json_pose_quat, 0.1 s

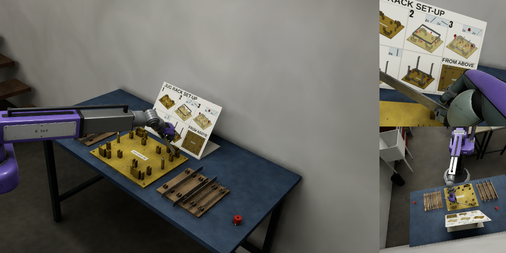R 842 98 115, 3 38 -92, 100 -2 3, 0, tips 16 43 121, 21 57 122, 4 55 123, -12 54 119, -28 64 107. Base. Camera 113 -1299 1105, 46 73 -50, 87 -49 9
{"arm": {"position": [0.842, 0.098, 0.115], "rotation": [0.127, -0.697, -0.690, -0.147], "gripper": 0.000, "thumb": [0.016, 0.043, 0.121], "index": [0.021, 0.057, 0.122], "middle": [0.004, 0.055, 0.123], "ring": [-0.012, 0.054, 0.119], "little": [-0.028, 0.064, 0.107]}, "base": [0.000, 0.000, 0.000]}

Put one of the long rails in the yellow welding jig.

{"arm": {"position": [0.845, 0.131, 0.112], "rotation": [0.141, -0.634, -0.748, -0.140], "thumb": [0.017, 0.059, 0.114], "index": [0.020, 0.047, 0.119], "middle": [0.005, 0.049, 0.120], "ring": [-0.012, 0.053, 0.118]}}
